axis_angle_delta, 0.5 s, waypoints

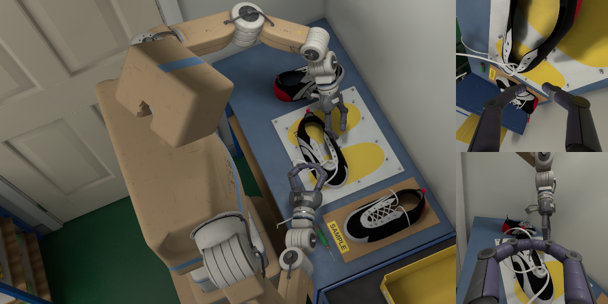R 331 -12 179, 51 86 -5, 84 -48 23, 0, tips 0 -7 130, 0 4 131. L 467 68 114, -1 -56 -83, 79 50 -34, 25, tips 0 25 145, 0 -17 146. Base. Camera 51 -580 1660, 5 43 -90, 92 -37 -12

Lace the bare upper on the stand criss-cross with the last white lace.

right position: 1.0 3.1 -3.0; rotation: -0.46 -0.67 0.58 22.9; gripper: 0.0; thumb: 0.0 0.6 -0.4; index: 0.0 -0.9 -0.5
left position: -0.1 0.0 0.0; gripper: 1.6; thumb: 0.0 -0.7 0.0; index: 0.0 0.4 -0.1
base: 0.0 0.0 0.0
